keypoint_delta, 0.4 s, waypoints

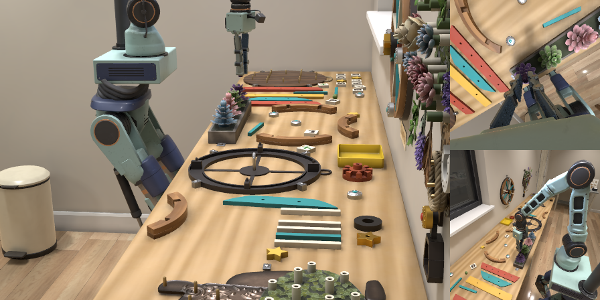R 44 410 2280, 0 100 -1, -47 -1 -88, 16. Base. Camera 1368, -1 29 96, 100 3 0

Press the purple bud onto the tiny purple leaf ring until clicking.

R500501504498499497503500507 B500500500
